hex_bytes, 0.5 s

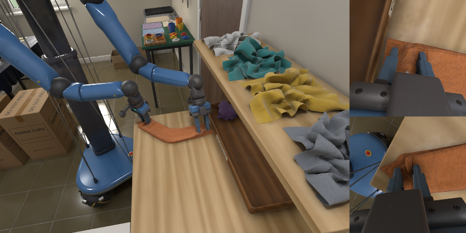R -202 647 748, 13 98 16, 78 0 -63, 22. L 86 646 660, 12 90 -42, -96 0 -28, 36. Base. Camera 668, -5 65 76, 100 8 0

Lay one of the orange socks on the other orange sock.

7FB77C8037FB7FF80A8308888116C98008008009EA800800800
